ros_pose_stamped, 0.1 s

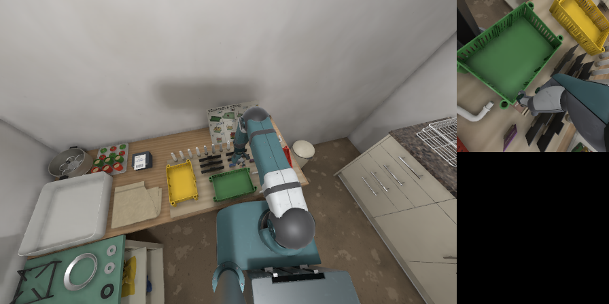R 534 33 108, 11 -59 -80, -12 79 -60, 0, tips 48 54 112, 21 42 63, 5 41 112. Base. Head -4 58. Camera 9 169 1080, 53 -3 -84, -6 -100 0
pose: {position: {x: 0.5343, y: 0.0333, z: 0.1083}, orientation: {x: -0.074, y: 0.945, z: -0.316, w: 0.035}}
gripper: {position: 0.0000}
thumb: {thumb_x: 0.0482, thumb_y: 0.0538, thumb_z: 0.1120}
index: {index_x: 0.0208, index_y: 0.0419, index_z: 0.0632}
middle: {middle_x: 0.0051, middle_y: 0.0413, middle_z: 0.1119}
base: {forward: 0.0000, left: 0.0000, turn_left: 0.000}
head: {pan: -0.064, tilt: 1.006}

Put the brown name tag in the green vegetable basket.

pose: {position: {x: 0.5630, y: 0.0255, z: 0.0892}, orientation: {x: -0.087, y: 0.944, z: -0.317, w: 0.033}}
thumb: {thumb_x: 0.0483, thumb_y: 0.0539, thumb_z: 0.1119}
base: {forward: 0.0001, left: 0.0000, turn_left: 0.000}
